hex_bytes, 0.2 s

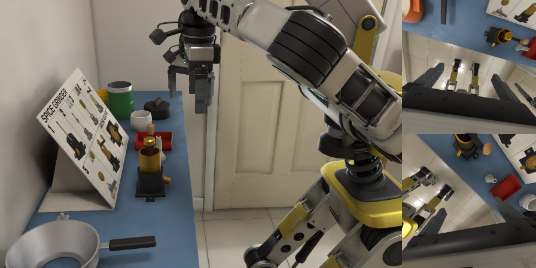R -22 358 991, 0 100 0, -88 0 47, 110. L -3 267 739, -1 100 0, -13 0 99, 110. Base. Camera 589, 1 43 90, 100 -2 0

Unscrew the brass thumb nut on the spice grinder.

8008008008008008000008008008008008008000009A580B857
